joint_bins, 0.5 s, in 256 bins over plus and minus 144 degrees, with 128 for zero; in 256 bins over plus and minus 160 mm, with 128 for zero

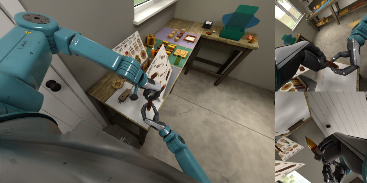R joints 5 13 -47 88 143 -28 128, 378 89 170, 86 47 22, -47 88 -2, 17, tips 16 29 124, 24 61 125, 7 61 125. L joints 98 45 -113 128 52 -45 50, 384 89 244, -1 1 -100, -65 76 1, 12, tips 16 -32 124, 24 -57 125, 7 -61 125. Torso joints 420. Base. Head 25 53. Camera 102 32 668, 54 25 -80, 42 -91 0

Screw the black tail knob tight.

128 128 128 128 128 128 128 7 128 128 128 128 128 128 128 128 128 127 126 130 116 171 132 63 0 128 129 128 128 128 128 128 128 127 127 128 128 128 128 128
